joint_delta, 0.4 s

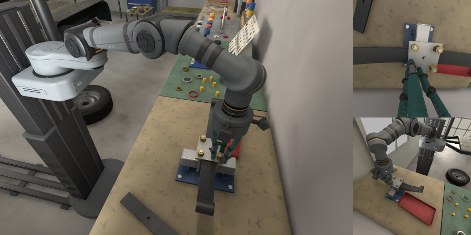R joints -3 21 68 40 -25 85 91, 703 -145 161, -1 0 -100, -73 69 1, 28. Torso joints 887. Base. Camera 633 -539 669, -14 72 -68, 98 21 2

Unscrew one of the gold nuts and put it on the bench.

R453559526443483539925500
